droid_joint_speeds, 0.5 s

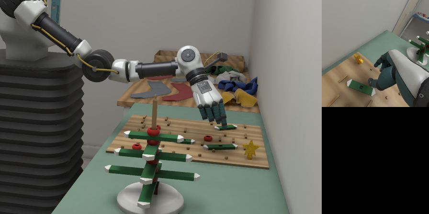R joints 52 -4 51 -34 -70 83, 712 -274 107, 35 12 -93, 33 -94 1, 23, tips 15 21 124, 15 73 126, 6 44 74, -10 41 66, -21 39 60. Torso joints 304. Base. Camera 692 -1597 513, -12 96 -27, 99 14 5

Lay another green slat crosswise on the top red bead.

[0.03, -0.05, -0.13, -0.04, 0.05, 0.08, 0.83, 0.000, 0.006, 0.000, -0.001, -0.010, -0.002, 0.000, 0.000, 0.000, 0.000, 0.000, 0.000, 0.000, 0.002, -0.001, 0.000, 0.000, 0.000, 0.000]
